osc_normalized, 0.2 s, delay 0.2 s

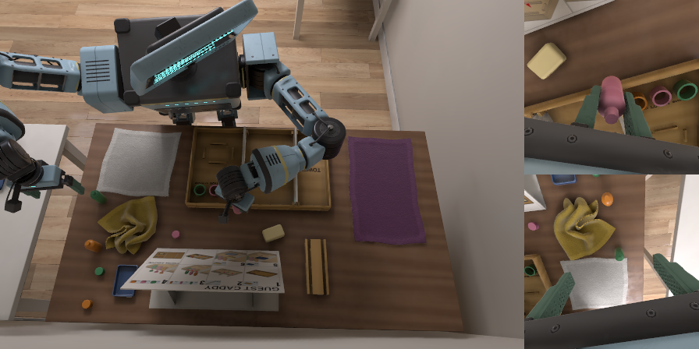R 445 -358 292, 0 0 -100, 0 -100 0, 110. L 482 125 128, 0 1 -100, -61 -79 0, 31. Base. Camera 816 160 1157, -39 5 -92, 11 99 1

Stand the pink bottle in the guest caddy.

[0.000, 0.000, 0.000, 0.000, 0.000, 0.000, -1.00, -0.188, -0.148, -0.012, 0.001, -0.002, -0.074, 1.00, 0.000, 0.000, 0.000]
